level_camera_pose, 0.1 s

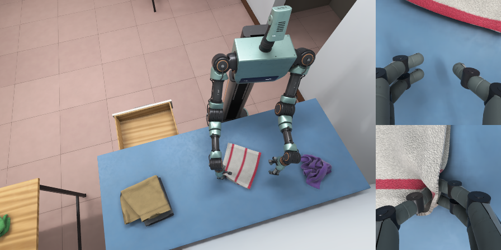R 192 1476 267, 27 96 -10, -35 0 -94, 2, tips 0 -16 144, 12 3 147, -12 4 146. L 518 1421 302, -18 98 -4, 13 7 99, 38, tips 0 28 145, 12 -27 146, -12 -27 146. Base. Camera 2301, -3 91 40, 100 4 0
R548869317527596490465500406002t500500500i500500500m500500500 L630855326482598496513507599038t500500500i500500500m500500500 B500500500

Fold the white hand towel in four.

R554869318527596491469500405000t500525487i500477486m500480489 Lm500499500 B511504479
